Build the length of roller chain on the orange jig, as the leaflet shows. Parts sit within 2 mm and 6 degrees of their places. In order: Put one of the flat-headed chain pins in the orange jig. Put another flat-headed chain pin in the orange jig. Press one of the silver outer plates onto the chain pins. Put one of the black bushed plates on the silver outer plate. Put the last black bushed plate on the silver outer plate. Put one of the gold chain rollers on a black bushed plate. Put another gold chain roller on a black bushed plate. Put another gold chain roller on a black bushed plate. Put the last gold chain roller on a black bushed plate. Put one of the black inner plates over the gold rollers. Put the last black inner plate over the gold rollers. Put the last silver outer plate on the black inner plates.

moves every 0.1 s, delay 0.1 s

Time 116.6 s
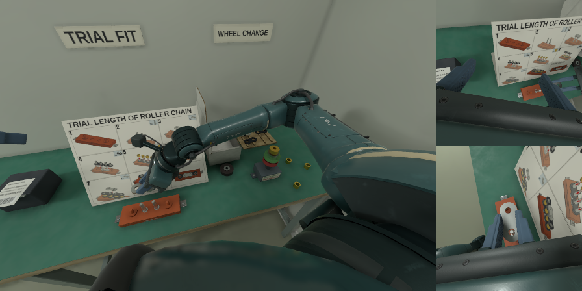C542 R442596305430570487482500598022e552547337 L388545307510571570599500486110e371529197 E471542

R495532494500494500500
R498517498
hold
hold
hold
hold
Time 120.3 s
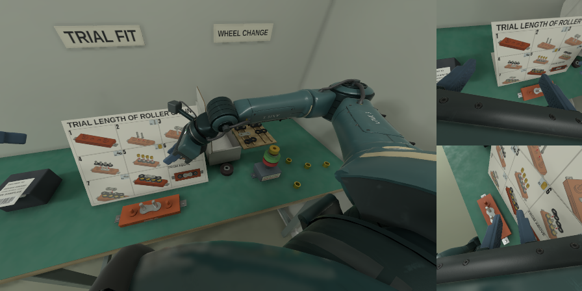C542 R463577323428569507509499600026e576539333 L388545307510571570599500486110e371529197 E471542

R534471533500513500500e531488483
R538478535501514500500e533493480
R541488536501515500500e533500478
R542495537500515501500e532503476
R544500538500515501500
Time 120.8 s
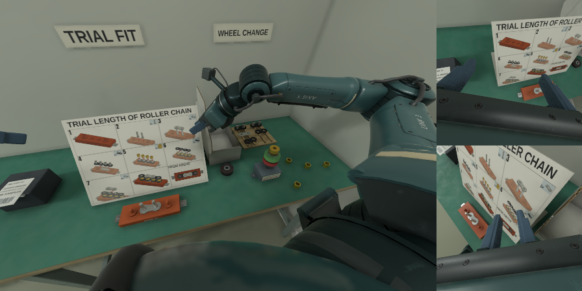C542 R485565344433569527537499593026e597535320 L388544307510571570599500486110e371528197 E471542

R544501539500515500500
R543500539500514499500
R542500539500514500500
R542501539501515500500
R542502539501515500500
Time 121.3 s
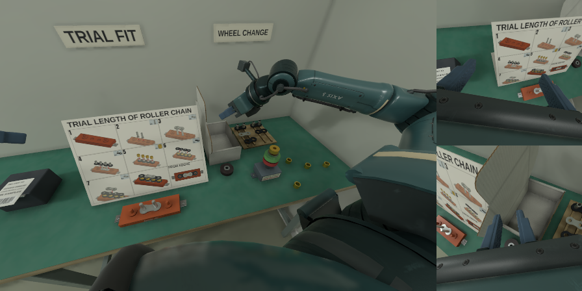C542 R505565363441569542558500582026e606537311 L388544307510571570599500486110e371528197 E471542

R540507540501514500500
R537514541500514500500
R532523540500513500500
R528530539501512500500
R526533538501512500500
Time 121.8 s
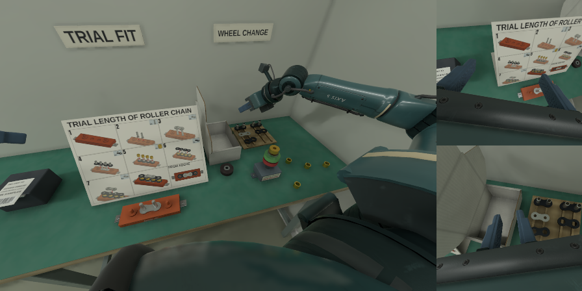C542 R524573385453568556576499565026e610539307 L388544307510571570599500486110e371528197 E471542

R526533538500512500500
R525534538500511500500e492502511
R525534538501511500500e489503514
R525533537501511500500e487504515
R525533537501511500500
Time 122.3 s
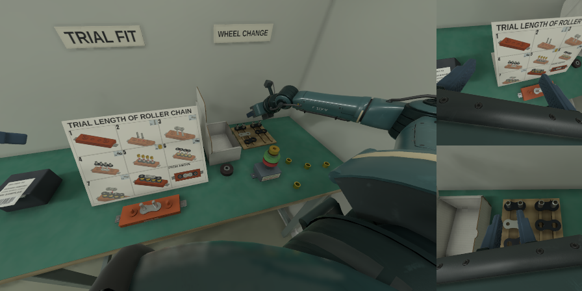C542 R538591405466568565588499547026e606541312 L388545307510571570599500486110e371528197 E471542

R525532537501511500500
R523531534500511500500
R519525528500509500500
R513518521500507500500
R506509511
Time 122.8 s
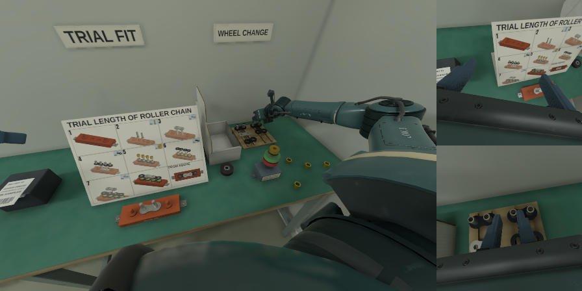C542 R549606423478568570595499531026e597545320 L388544307510571570599500486110e371528197 E471542

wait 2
R500499500
hold
R500501502
R497510507
R494519512500500501500
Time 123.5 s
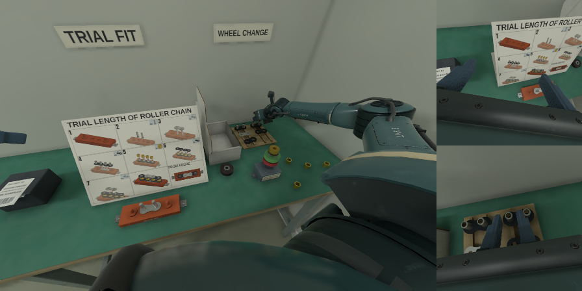C542 R550608425479567571596499529026e594546322 L388544307510571570599500486110e371528197 E471542

R493520512
R496516509500500501500
R498512505
R499510502
R499507501
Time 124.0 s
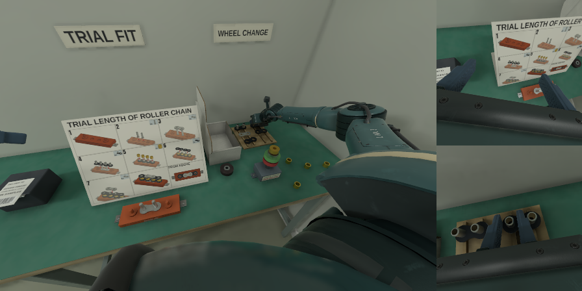C542 R548617430478567571596501529026e587551326 L388544307510571570599500486110e371528197 E471542

hold
R500500500
R500499500500500500474
hold
hold
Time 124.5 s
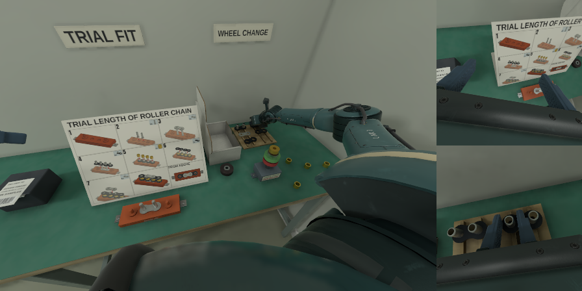C542 R547618430478567571596501529023e586552326 L388544307510571570599500486110e371528197 E471542

hold
hold
hold
R500485500
R499469499
R498455498e513481494
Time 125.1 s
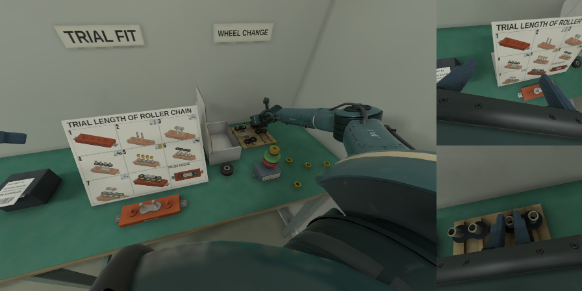C542 R547616430478567571596501529015e587551326 L388545307510571570599500486110e371528197 E471542

R496449495e514478493
R493446492
R490446489
R488446488
R487446488
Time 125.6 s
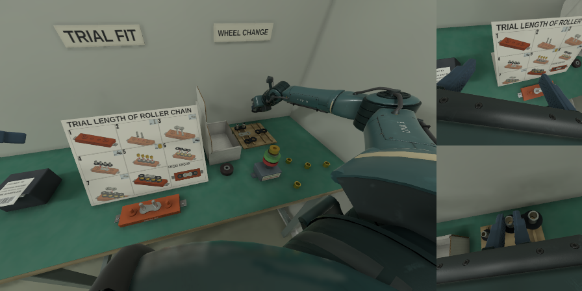C542 R545589427479567571596500529015e594541323 L388544307510571570599500486110e371528197 E471542

R487447488500500501500
R487447488
R488447488e499485500
R487447487e497482501
R484449485e495484502
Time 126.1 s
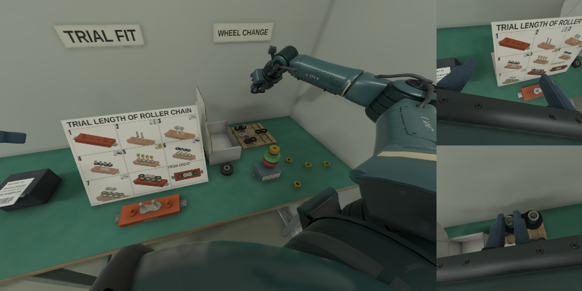C542 R538561420478567571596501529015e596534321 L388544307510571570599500486110e371528197 E471542

R481452481
R474461474
R468472468
R463485463499500500500
R462494461499500500500
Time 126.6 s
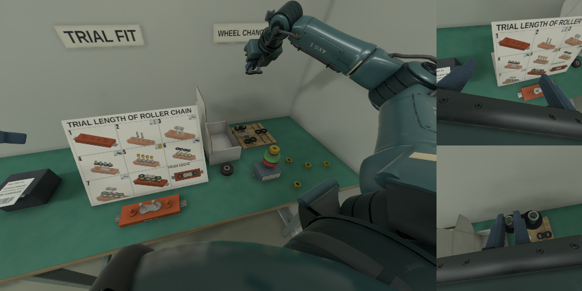C542 R527538408479567571596500528015e593527322 L388544307510571570599500486110e371528197 E471542

R461499460
R460500460e488490506
R460500459
R461500459
R461500460
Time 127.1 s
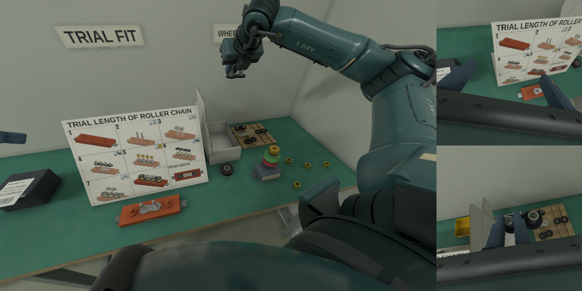C542 R506537386479567571596501528015e587523325 L388545307510571570599500486110e371528197 E471542

R461499460
R461499459e467484510
R460499459500501500500e464482509
R460500459e460483508
R461501460e457483505
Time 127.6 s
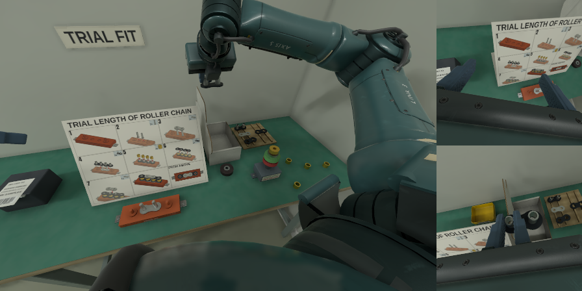C542 R486537364479567571596501528015e572516330 L388545307510571570599500486110e371529197 E471542

R461500460e455485503
R461500459e452486500
R461499459
R460499459e451480490
R460500459e452476484
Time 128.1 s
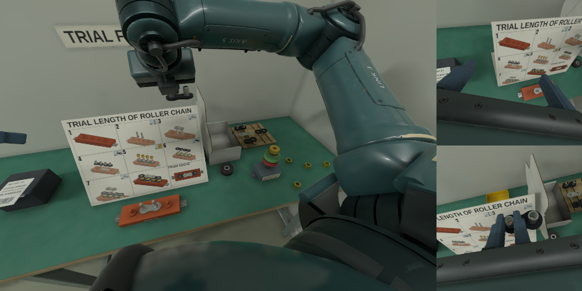C542 R463537339480567571596501527015e541505330 L388544307510571570599500486110e371528197 E471542

R461503459e453475478
R464512462e455483478
R467523465e456495481
R473536472e460508488
R478545478e464516492
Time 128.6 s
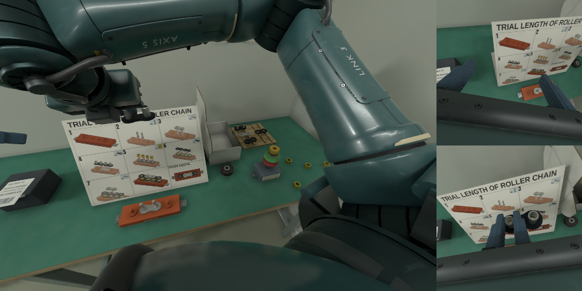C542 R445544319480567571596500527015e518500320 L388545307510571570599500486110e371528197 E471542

R483550482500500500500
R485552484
R485552485
R485552485
R486552484
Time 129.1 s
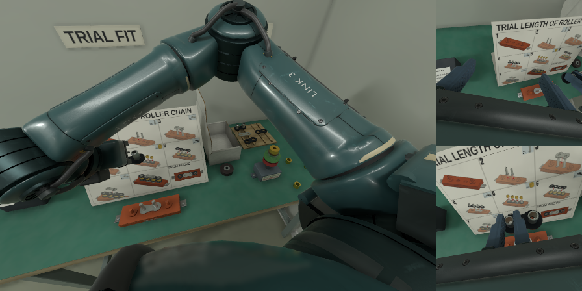C542 R436569311480567571596500527015e504510317 L388545307510571570599500486110e371528197 E471542

R486552485500500499500
R486551485e475537488
R487549485e478537487
R490542489e484530489
R494531493e489521491
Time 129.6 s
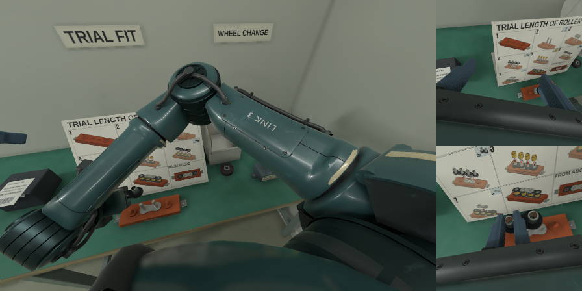C542 R429596303481567571596500527015e490528311 L388545307510571570599500486110e371528197 E471542

R497517497e495509495
hold
hold
hold
R502504502500501500500
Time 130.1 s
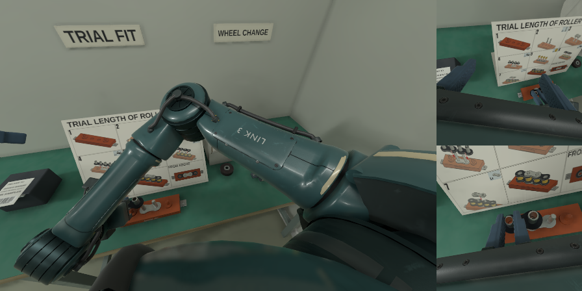C542 R427605301480567571596500527015e487533308 L388544307510571570599500486110e371528197 E471542

R504508503500502500500e502513504
R503509503e503517505
R501509502e502513503
R500509500e499509500
R500510499
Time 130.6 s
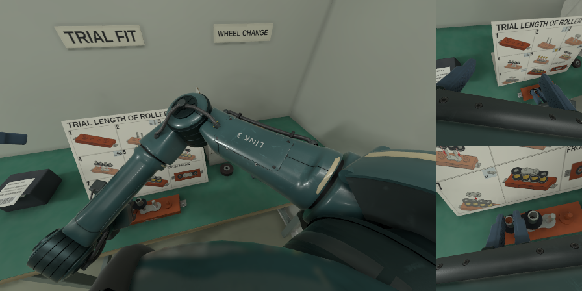C542 R428609302481567571597500525015e488539310 L388545307510571570599500486110e371529197 E471542

R500512499
R500513500
R501513500
R501513500e501514500
R501509500
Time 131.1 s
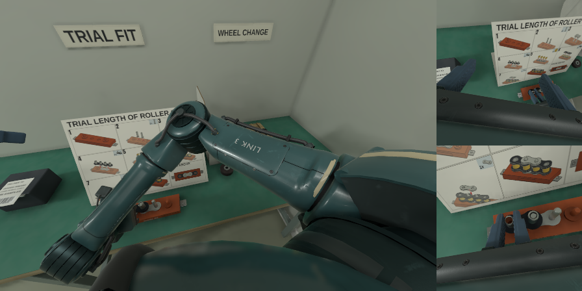C542 R428614302481567572597501525015e487542309 L388544307510571570599500486110e371528197 E471542

hold
hold
R501500500500500500510
R501500500500500500507
hold
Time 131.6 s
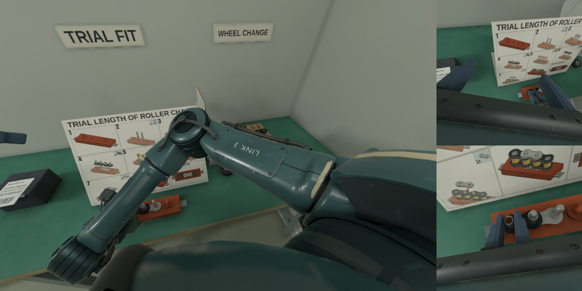C542 R428617302481567571597501526022e488546309 L388545307510571570599500486110e371528197 E471542

hold
R500498500
R500485500
R500470501
R502456504
R506449507
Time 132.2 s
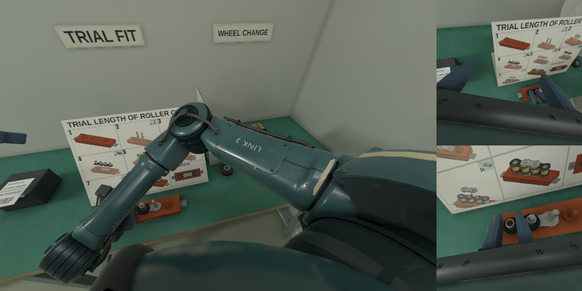C542 R428610302481567571597501526022e489542310 L388544307510571570599500486110e371528197 E471542

R508445510499500500500
R509445512
R510445512499500499500
R510445512499500499503e520464508
R510445512e521455502
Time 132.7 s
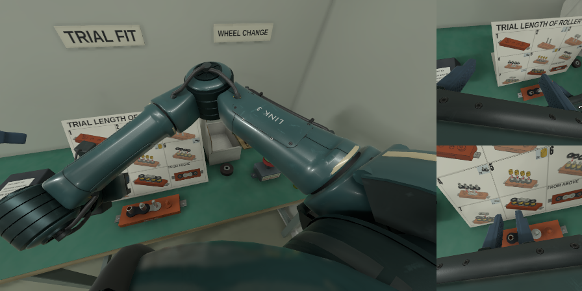C542 R433579307481569570597500526022e500521318 L388545307510571570599500486110e371528197 E471542

R510446511499500500500e523453499
R510446512e524463500
R512447514499500500500e526473503
R518453521498500500500
R524461529
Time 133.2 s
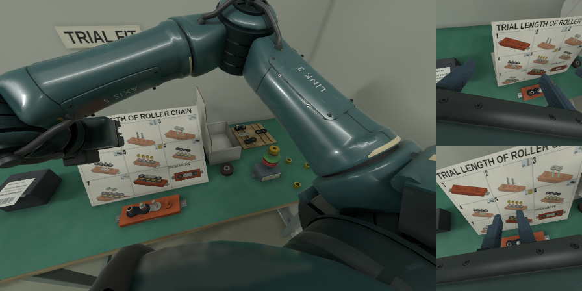C542 R439551315481570569597500526025e514503320 L388545307510571570599500486110e371529197 E471542

R530476536498500499500
R534488540498500499500
R536497543497500499500
R536500544
R536501544498500499500
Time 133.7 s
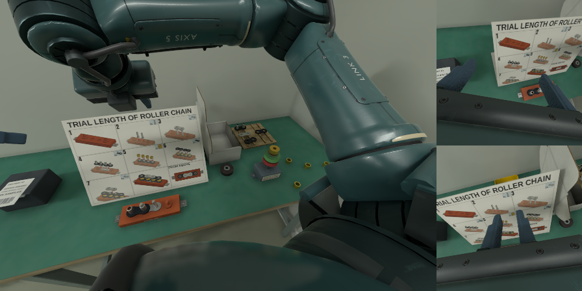C542 R454541333482573566596500526025e533503328 L388545307510571570599500486110e371529197 E471542

R537501543498500499500
R537501543497500499500e544511504
R537501543e541510501
R536500543498500499500
R536501543498500499500
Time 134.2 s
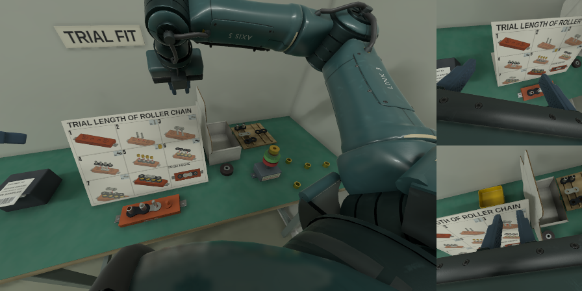C542 R473542356483576563596500527025e557510331 L388545307510571570599500486110e371529197 E471542

R537501543497500499500
R537500543
R537500543498500500500
R536501543498500499500
R537502543497500499500e515507496
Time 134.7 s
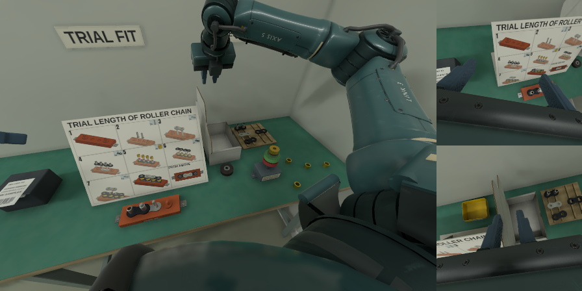C542 R494542382483579559596500527025e575518330 L388545307510571570599500486110e371529197 E471542

R536505542e511505497
R534513539498500499500
R531525536498500499500
R525538529
R519547522499501500500
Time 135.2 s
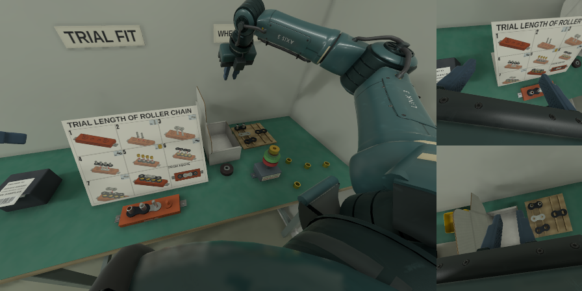C542 R512550403485582555596500527025e580524329 L388545307510571570599500486110e371529197 E471542

R514551517
R513552515499500499500
R512554514
R512554513e500515502
R512553513499500500500
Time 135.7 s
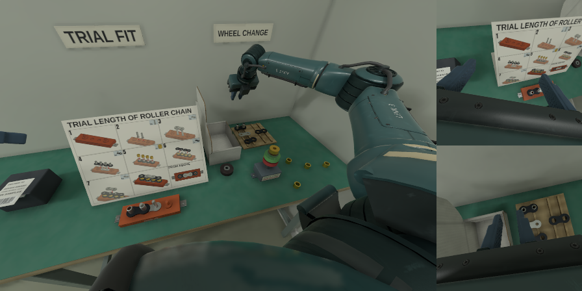C542 R518575411485583553596500527025e581532330 L388545307510571570599500486110e371529197 E471542

R512552514
R512552513499500499500
R511549512
R509538510
R506526507500500500500
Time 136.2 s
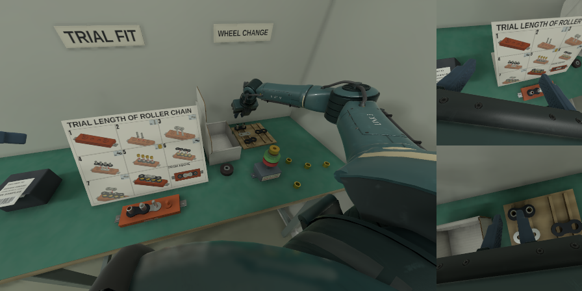C542 R524603418486585552596500527025e579542331 L388545307510571570599500486110e371528197 E471542

R503513503
R501504501
hold
hold
R496507501499499500500
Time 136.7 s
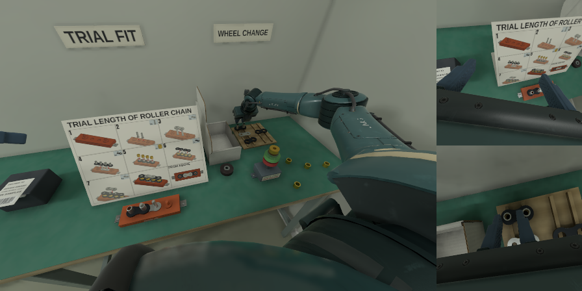C542 R526610420486585552596500527025e577545332 L388545307510571570599500486110e371529197 E471542

R493515502499498501500
R494517503499498501500
R498514505
R499511504
R500510502
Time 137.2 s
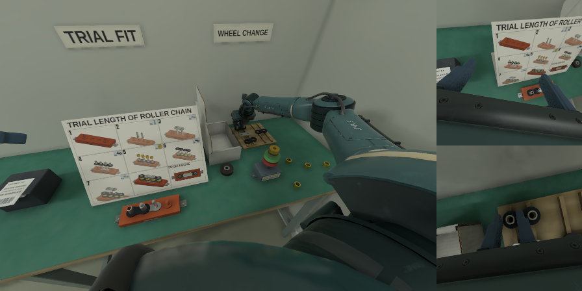C542 R524616422484585550596501529025e573548333 L388545307510571570599500486110e371529197 E471542

R500506501
hold
hold
R500500499500500500475
hold
R500500500
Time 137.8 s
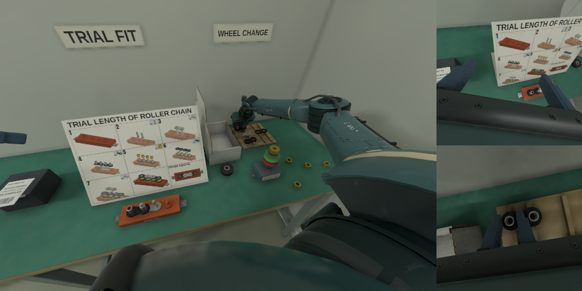C542 R524619422484585550596501529018e572550333 L388545307510571570599500486110e371529197 E471542

hold
hold
hold
R500485500
R499468500
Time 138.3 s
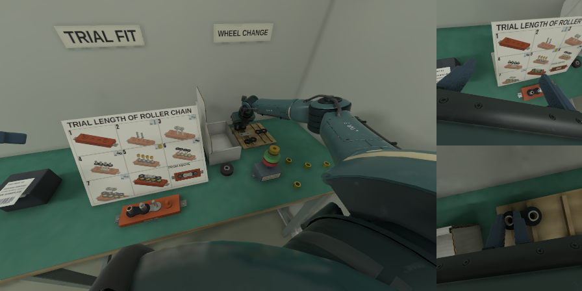C542 R524617422484585550596501529015e572549333 L388545307510571570599500486110e371528197 E471542

R498453499
R497447495e511474498
R494443492
R493443490
R491444489
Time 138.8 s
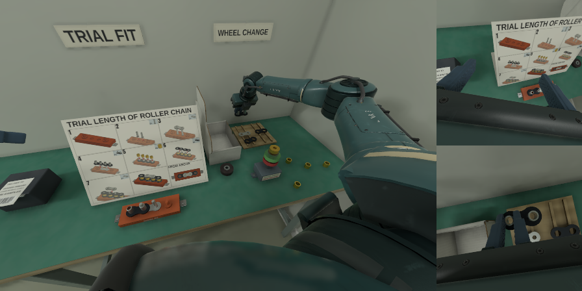C542 R522592420484585550596501529015e577538332 L388544307510571570599500486110e371528197 E471542

R492445488
R492445488
R491444488
R490445488
R490446488
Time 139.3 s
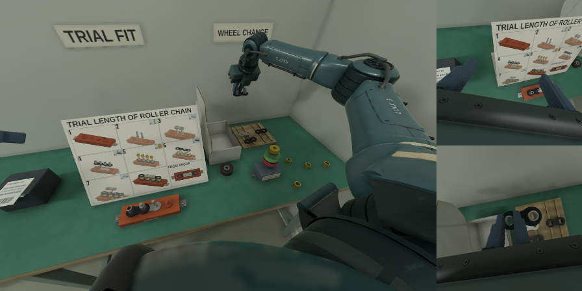C542 R518562413484585550596500529015e578528331 L388544307510571570599500486110e371528197 E471542

R488449483
R483453476e494477497
R476466466500501500500
R470480459
R468491455
